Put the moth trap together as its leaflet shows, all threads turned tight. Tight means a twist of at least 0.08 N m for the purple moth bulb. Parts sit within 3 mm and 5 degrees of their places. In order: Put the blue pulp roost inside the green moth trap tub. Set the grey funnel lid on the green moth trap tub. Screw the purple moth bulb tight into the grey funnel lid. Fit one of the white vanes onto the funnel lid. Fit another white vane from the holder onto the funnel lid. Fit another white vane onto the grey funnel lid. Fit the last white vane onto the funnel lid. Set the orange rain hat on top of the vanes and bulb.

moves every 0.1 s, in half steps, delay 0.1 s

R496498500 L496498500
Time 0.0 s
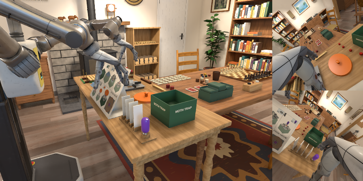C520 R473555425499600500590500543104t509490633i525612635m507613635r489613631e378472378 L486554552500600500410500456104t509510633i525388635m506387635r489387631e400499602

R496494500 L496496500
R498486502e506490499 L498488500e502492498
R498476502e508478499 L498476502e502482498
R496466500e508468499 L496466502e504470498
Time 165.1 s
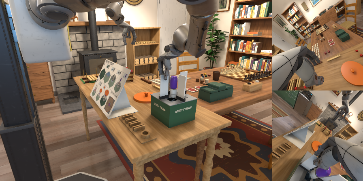C520 R535560465501600506452496588001t517541635i526558636m507559635r489544568e534472367 L489526565500600500424500435047t513481634i525418635m506418635r489456571e396459594

hold
Rt500499500i500501500m500501500
hold
Ri500501500m500501500
Ri500501500m500501500
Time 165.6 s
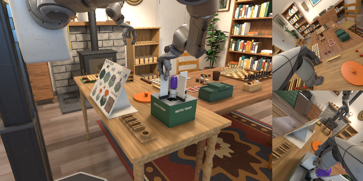C520 R535561465501600505452496588005t517539635i526560636m507561635r489544567e534472367 L489526565500600500424500435047t513481634i525418635m506418635r489456571e396459594

Rt500499500
Ri500501500m500501500
Ri500501500
Rm500501500
Rt500499500i500501500
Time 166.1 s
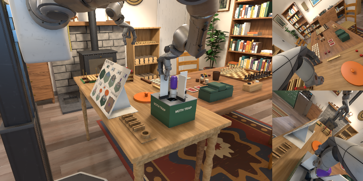C520 R535561465501600505453496588007t517539635i526561636m507562635r489544567e534472367 L489526565500600500424500435047t513481634i525418635m506418635r489456571e396459594

Rm500501500
Ri500501500
R498498498500498500500m500501500
Ri500501500
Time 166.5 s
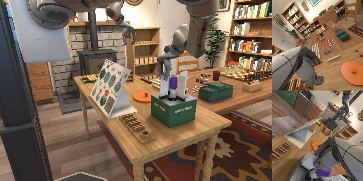C520 R535561465501600505452496588009t516538635i526562636m507563635r489544567e534472367 L489526565500600500424500435047t513481634i525418635m506418635r489456571e396459594

R498500500500500500500t500499500m500501500
Ri500501500
R498498498m500501500
Ri500501500
R498496498m500501500
R498484498t500499500i500501500
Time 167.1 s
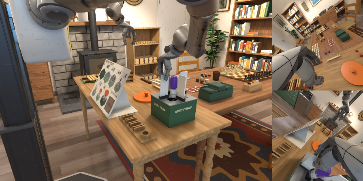C520 R535561465501600505452496588011t516537635i526563636m507564635r489544567e534472367 L489526565500600500424500435047t513481634i525418635m506418635r489456571e396459594

R498470498m500501500
R498456498i500501500
R498450498m500501500
R498456500t500499500i500501500
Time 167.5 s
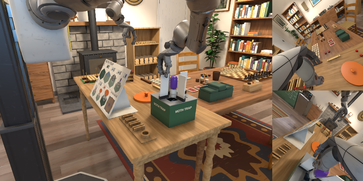C520 R535555465501600505452496588013t516536635i526564636m507565635r489544567e534469366 L489526565500600500424500435047t513481634i525418635m506418635r489456571e396459594

R498468500m500501500
R498484498i500501500m500501500
R500492498m500501500
Rt500499500i500501500m500502500
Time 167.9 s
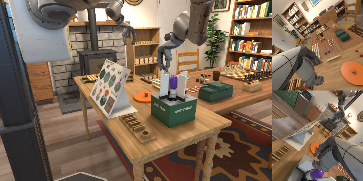C520 R535549465501600505452496588014t516535635i526565636m507566635r489544567e533464365 L489526565500600500424500435047t513481634i525418635m506418635r489456571e396459594

hold
Ri500501500
Rt500499500
R500500500i499501499m500499500r500499504
R517500507i499502499m500500501
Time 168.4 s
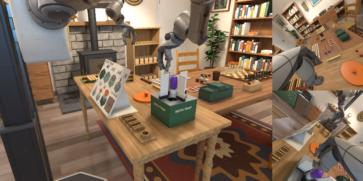C520 R535549465501600505452496588017t516534635i526566636m507568635r489544568e533465365 L489526565500600500424500435047t513481634i525418635m506418635r489456571e396459594

R538498517498502500500m500500501
R565498531496502500500
R584498541496502500500m500500499
R590498545496502500500
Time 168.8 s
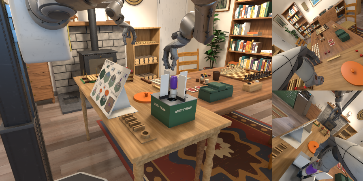C520 R548549471500600503453497588018t516534635i525568635m507568636r489543571e535467374 L489526565500600500424500435047t513481634i525418635m506418635r489456571e396459594

R584498541496502498500
R565496531496502498500
R542500519
R521512508
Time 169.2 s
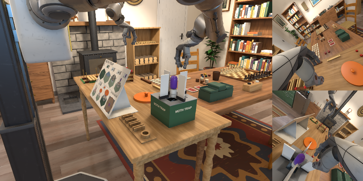C520 R561549478499600501454499589018t516534635i525568635m507568635r489543571e538470384 L489527565500600500424500435047t513481634i525418635m506418635r489456571e396459594

R506530499500500498500
R500540498
R498544498
R498538498
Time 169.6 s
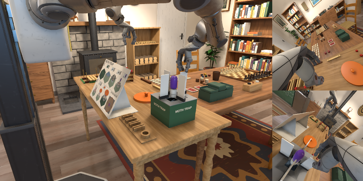C520 R563556478500600500454500589018t516534635i525568635m507568635r489543571e538476387 L489526565500600500424500435047t513481634i525418635m506418635r489456571e396459594

R498530498
R498516498
hold
hold
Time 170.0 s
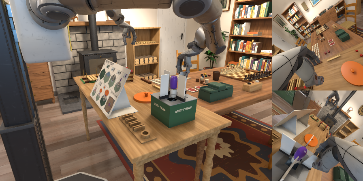C520 R563561478500600500454500589018t516534635i525568635m507568635r489543571e538479388 L489526565500600500424500435047t513481634i525418635m506418635r489456571e396459594

R496498498t500503500m500499501
R496498500i500496501m500497501
R496496502t500504499i500499500m500499500r500500499
R494496502t500501500m500498500r500500501
Ri500498500
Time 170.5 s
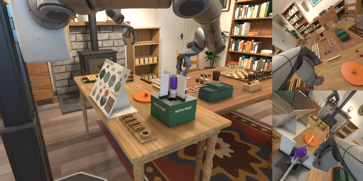C520 R562560479500600500454500589013t516537634i525566635m507566635r489543571e538479388 L489526565500600500424500435047t513481634i525418635m506418635r489456571e396459594

Rt500499500i500498500r500500501
hold
R498498498500498500500
hold
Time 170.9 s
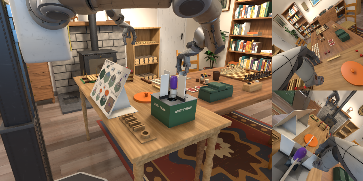C520 R562560479500600500454500589012t516536634i525564635m507565636r489543572e538479388 L489526565500600500424500435047t513481634i525418635m506418635r489456571e396459594

hold
hold
Rm500498499
Rt501504500i500496500m500495499
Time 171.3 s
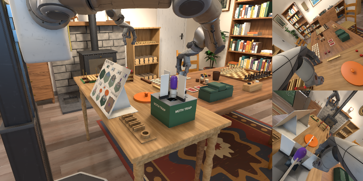C520 R562560479500600500453500588012t516536634i525564635m507565636r489543572e538479388 L489526565500600500424500435047t513481634i525418635m506418635r489456571e396459594

Rm500494500
Rt501504500i500496500
Rt501504500i500496500m500495500
Rt501504500i500496500m500495500
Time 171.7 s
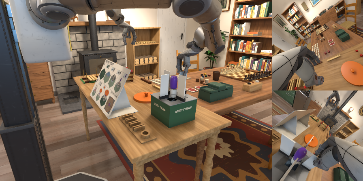C520 R562560479500600500453500588003t517540634i526560635m507559636r489543572e538479388 L489526565500600500424500435047t513481634i525418635m506418635r489456571e396459594

Rt500499500i500495500m500499500
Rt500503499i500499500m500498499r500500499
Rr500500498
R500498498t501506499m500497499r500500497
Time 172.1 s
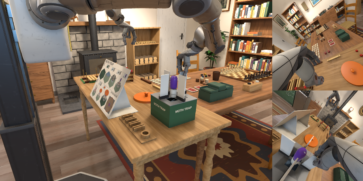C520 R562560479500600500453500588002t517540635i526558636m507558636r489543571e538479388 L489526565500600500424500435047t513481634i525418635m506418635r489456571e396459594

R500496500i500499499
R498496500500490500500r500501498
R498496498500476500500
R498498498500478500500
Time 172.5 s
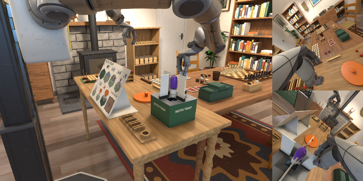C520 R562560479500600500446500584001t517541635i526559635m507558636r489544568e538479390 L489526565500600500424500435047t513481634i525418635m506418635r489456571e396459594

R498500498
R498502498
hold
hold
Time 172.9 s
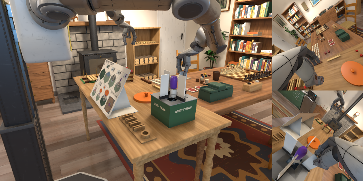C520 R562560480500600500443500582001t517541635i526559635m507557636r489544568e538480392 L489526565500600500424500435047t513481634i525418635m506418635r489456571e396459594

hold
R500502498
hold
Rt500499500i500501500m500501500r500500499
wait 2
Rt500499500i500501500m500501500
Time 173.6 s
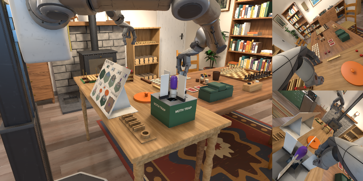C520 R562561479500600500443500582003t517540635i526560635m507558636r489544567e538480392 L489526565500600500424500435047t513481634i525418635m506418635r489456571e396459594

hold
Ri500501500m500501500
Ri500501500m500501500
Rt500499500
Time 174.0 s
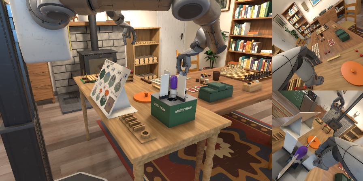C520 R562561479500600500443500582005t517539635i526561635m507559636r489544567e538480392 L489526565500600500424500435047t513481634i525418635m506418635r489456571e396459594

Ri500501500m500501500
hold
Ri500501500m500501500
Rt500499500
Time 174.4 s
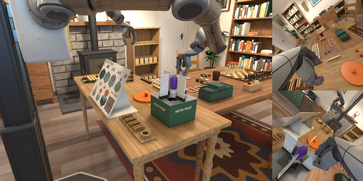C520 R562561479500600500443500582007t516538635i526562635m507560636r489544567e538480392 L489526565500600500424500435047t513481634i525418635m506418635r489456571e396459594

Ri500501500m500501500
hold
Ri500501500m500501500
R498498498500498500500t500499500
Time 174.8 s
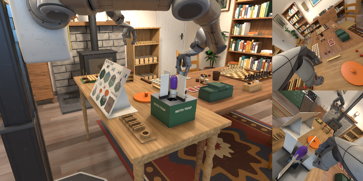C520 R562561479500600500443500582008t516537635i526563635m507561636r489544567e538480392 L489526565500600500424500435047t513481634i525418635m506418635r489456571e396459594

Ri500501500m500501500
hold
Ri500501500m500501500
hold
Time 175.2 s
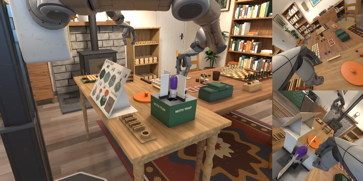C520 R562561479500600500442500582010t516537635i526564635m507562636r489544567e538481392 L489526565500600500424500435047t513481634i525418635m506418635r489456571e396459594

Rt500499500i500501500m500501500
hold
R498494496i500501500m500501500
R498482496
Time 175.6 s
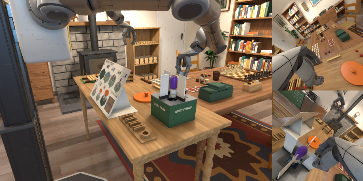C520 R562561479500600500442500581012t516536635i526565635m507563636r489544567e538481392 L489526565500600500424500435047t513481634i525418635m506418635r489456571e396459594

R498468498i500501500m500501500
R498454498t500499500
R498448498i500501500m500501500
R498456498
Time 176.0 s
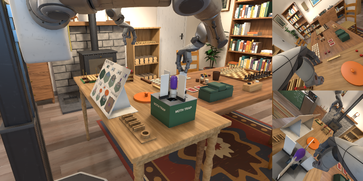C520 R562552479500600500442500581014t516535635i526566635m507564636r489544567e538475391 L489526565500600500424500435047t513481634i525418635m506418635r489456571e396459594

R498470498i500501500m500501500
R498486498
R498494498t500499500i500501500m500501500
hold
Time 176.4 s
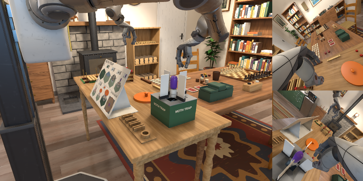C520 R562549479500600500442500581016t516534635i526567635m507565636r489544567e538473390 L489526565500600500424500435047t513481634i525418635m506418635r489456571e396459594

Rm500501500
hold
Rm500501500
R499494494 L500502496t500498500i500502500m500502500
R500484478m500501500 L507518491500496500500t501496500i500505500m500505500
R499474466500494500500 L517540483500490500500t501496500
R501478466500470500500m500501500 L530568471500484500500t501496500
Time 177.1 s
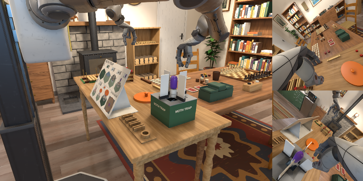C520 R562547477500600500442500581017t516534635i526567635m507567636r489544567e538471387 L490529564500600500426500433041t514479634i525421635m506421635r489456571e400461594

R502486472500444500500 L539588465500480500500m500502500
R500494476498432500500 L543600462500478500500t501490498i500505499m500505498r500500498
R500492474498430500500m500501500 L545602462500476500500t500499500i500501500m501500500r500500501
R497490468498430500500 L543602460502476500500t500497500i500502500m500502500r500501500
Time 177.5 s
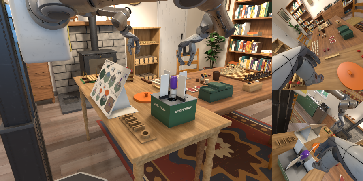C520 R563544471500600500416500554017t516534635i526567635m507567636r489544567e538473394 L498548558500600499436499423031t515472633i525425635m506426634r489456570e420474592

R497488462498430500500 L541600458502474500500t499504501i500498500m500498501r500500501
R496488458498430500500 L539602461502472498500
R498486456498432500500e498492546 L541604462500472498500i500498500m500498500
R498486456496430500500e495484541 L541604464500474500500
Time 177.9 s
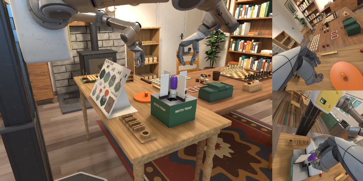C520 R563542465500600501401500513018t516534635i526567635m507568636r489544567e538472400 L506567551499600500450500413034t515474634i525424635m507424635r489456571e434487586

R500488456496430500500e495482535 L537604467502478500500
R500486458498430500500 L528602474502484498500
R498488458498432500500 L517594483500488498500
R496486456498430498500 L505570494
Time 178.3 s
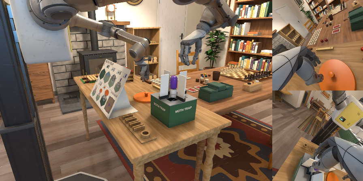C520 R564540455500600501409500459018t516534635i526567635m507568636r489544567e537466404 L515592544499600500466500406036t514475634i525423635m507423635r489456571e448507573

R496486456498430498500 L498546498
R498486456498430500500 L498520502
R500486458496430500500 L498508500
R500488456496432500500 L498500500
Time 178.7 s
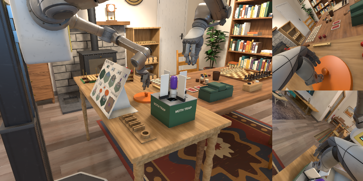C520 R564537446500600501439501421018t516534635i526567635m507568636r489544567e536458400 L515600544500600500467499406036t514475634i525423635m507423635r489456571e448511571

R500488458498432500500
R500488456498432500500
R498486458498430500500
R498486458500432500500e487460459
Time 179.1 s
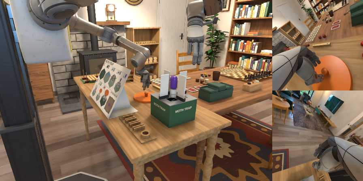C520 R565536438500600500478500402018t516534635i526567635m507568636r489544567e535452394 L515601544500600500467499406036t514475634i525423635m507423635r489456571e448511571

R498486458500432500500
R498486458498432498500
R500486458498432498500
R500486458500432500500
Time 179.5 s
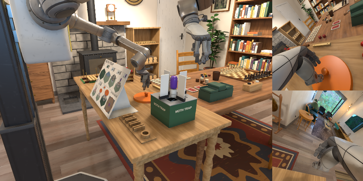C520 R565533430500600500528500404018t516534635i526567635m507568636r489544567e531444383 L515601544500600500467499406036t514475634i525423635m507423635r489456571e448511571

R500486456500434500500
R498488456500434500500
R498486458500432500500
R498486458500432500500e457492413
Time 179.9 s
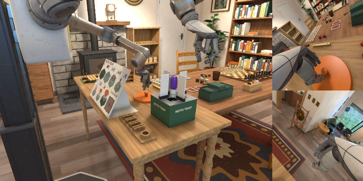C520 R566530420500600500574500433018t516534635i526567635m507568636r489544567e523439361 L515600543500600500467499406036t514475634i525423635m507423635r489456571e448511571

R498486458500432500500
R498486458500432498500
R498486458500434498500
R499486460500436500500
